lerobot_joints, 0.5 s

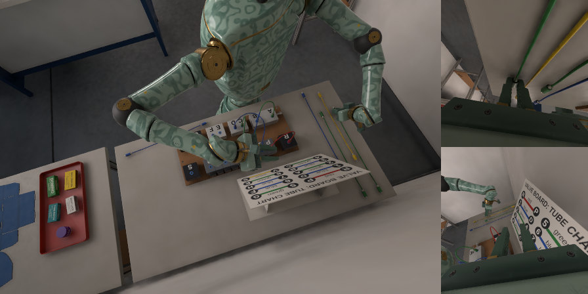R joints 42 100 -38 126 -52 37 -58, 431 -287 1130, 52 71 -48, 80 -59 -1, 24. L joints 83 17 -111 56 -118 120 -26, 455 209 836, -54 25 -80, -42 -91 0, 12. Torso joints 340. Base. Camera 499 -519 1801, -29 17 -94, 66 75 -7
{"right_j1.pos": 42.1, "right_j2.pos": 99.8, "right_j3.pos": -38.2, "right_j4.pos": 126.3, "right_j5.pos": -52.3, "right_j6.pos": 36.7, "right_j7.pos": -58.4, "right_grip.pos": 21, "left_j1.pos": 83.0, "left_j2.pos": 16.6, "left_j3.pos": -111.0, "left_j4.pos": 56.3, "left_j5.pos": -118.4, "left_j6.pos": 120.4, "left_j7.pos": -26.0, "left_grip.pos": 11, "t1.pos": 340.4, "forward.pos": 0.0, "left.pos": 0.0, "turn_left.pos": 0.0}

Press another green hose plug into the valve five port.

{"right_j1.pos": 42.1, "right_j2.pos": 98.4, "right_j3.pos": -37.9, "right_j4.pos": 125.8, "right_j5.pos": -52.7, "right_j6.pos": 37.2, "right_j7.pos": -59.3, "right_grip.pos": 21, "left_j1.pos": 85.2, "left_j2.pos": 18.1, "left_j3.pos": -111.1, "left_j4.pos": 59.8, "left_j5.pos": -118.1, "left_j6.pos": 121.7, "left_j7.pos": -25.2, "left_grip.pos": 0, "t1.pos": 340.4, "forward.pos": 0.2, "left.pos": 0.2, "turn_left.pos": 0.0}
